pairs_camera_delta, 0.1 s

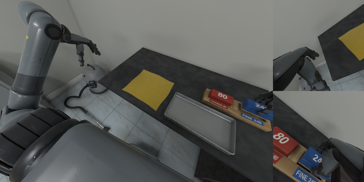R 611 77 450, -2 61 79, 57 -64 52, 49, tips 17 11 124, 26 76 125, 6 76 125, -15 76 121. L -253 -180 496, 0 61 79, -44 71 -55, 96, tips 17 13 122, 29 -106 123, 6 -107 125, -18 -107 121. Base. Camera 479, 0 -61 -79

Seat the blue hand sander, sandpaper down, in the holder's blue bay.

R: position x=-1 y=+4 z=+3 rotation rx=-0.3 ry=-0.4 rz=-0.2 grip=-15 thumb thumb_x=+3 thumb_y=+40 thumb_z=-10 index index_x=-2 index_y=-21 index_z=-5 middle middle_x=+0 middle_y=-12 middle_z=-3 ring ring_x=+1 ring_y=-7 ring_z=-1 | L: position x=+0 y=+0 z=+0
